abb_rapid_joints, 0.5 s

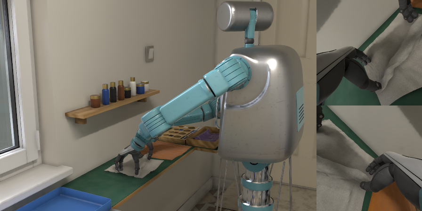R joints 44 6 -53 61 5 -56 50, 580 -68 18, 0 0 -100, 100 0 0, 34, tips 15 22 124, 21 71 125, 4 71 125. L joints 59 25 -89 76 22 -53 76, 552 127 18, -1 0 -100, -100 0 1, 69, tips 15 -5 124, 21 -88 125, 4 -88 125. Torso joints 339. Base. Camera -347 1523 678, 46 -86 -21, -88 -47 -1
T_ROB_R: MoveAbsJ [43.7,6.0,-53.0,60.7,5.1,-56.2,50.2], vmax, fine, tool0;
T_ROB_R: g_MoveTo 34.3;
T_ROB_R: Set_thumb [15.3,22.0,124.2];
T_ROB_R: Set_index [20.8,71.5,125.3];
T_ROB_R: Set_middle [4.3,71.2,125.1];
T_ROB_L: MoveAbsJ [59.4,24.7,-89.2,75.6,21.8,-52.9,75.6], vmax, fine, tool0;
T_ROB_L: g_MoveTo 68.8;
T_ROB_L: Set_thumb [14.7,-4.6,124.2];
T_ROB_L: Set_index [21.1,-88.3,125.4];
T_ROB_L: Set_middle [4.2,-88.4,125.1];
Set_torso [338.7];
Set_base [0.0,0.0,0.0];

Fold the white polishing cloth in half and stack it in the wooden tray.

T_ROB_R: MoveAbsJ [43.6,5.7,-53.0,59.8,4.9,-55.5,50.3], vmax, fine, tool0;
T_ROB_R: g_MoveTo 34.6;
T_ROB_R: Set_thumb [15.4,21.6,124.0];
T_ROB_R: Set_middle [4.3,70.6,125.4];
T_ROB_L: MoveAbsJ [59.1,24.4,-89.2,74.9,21.4,-52.5,75.8], vmax, fine, tool0;
T_ROB_L: g_MoveTo 67.9;
T_ROB_L: Set_thumb [14.9,-5.7,124.3];
T_ROB_L: Set_index [21.1,-88.2,126.2];
T_ROB_L: Set_middle [4.2,-88.7,125.0];
Set_base [0.0,-0.1,0.0];
